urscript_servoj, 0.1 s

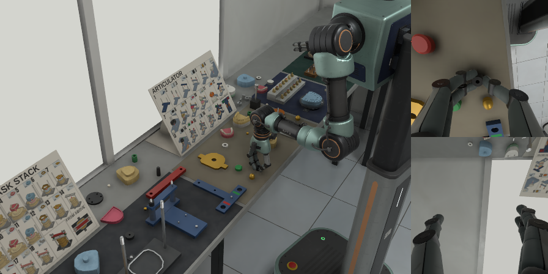R joints -30 9 138 0 -32 -89, 474 -245 1134, 97 4 -25, -7 99 -12, 126, tips 0 -75 146, 12 74 147, -12 74 147. L joints -22 1 108 1 -85 -5, 289 241 819, 0 0 -100, -100 10 0, 6, tips 0 12 144, 12 -12 146, -12 -11 146. Torso joints 867. Base. Camera -611 1382 2019, 58 -56 -59, -69 -73 0
servoj([-0.5218, 0.1499, 2.4013, -0.0063, -0.5539, -1.5554]) # right
rq_move(0) # right
set_thumb([0.000, -0.075, 0.146]) # right
set_index([0.012, 0.074, 0.147]) # right
set_middle([-0.012, 0.074, 0.147]) # right
servoj([-0.3876, 0.0176, 1.8777, 0.0203, -1.4910, -0.0903]) # left
rq_move(242) # left
set_thumb([0.000, 0.012, 0.144]) # left
set_index([0.012, -0.012, 0.146]) # left
set_middle([-0.012, -0.011, 0.146]) # left
set_torso([0.867])
set_base([0.000, 0.000, 0.0000])

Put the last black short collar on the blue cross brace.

rq_move(255) # left
set_thumb([0.000, -0.008, 0.134]) # left
set_index([0.012, 0.003, 0.139]) # left
set_middle([-0.012, 0.003, 0.139]) # left
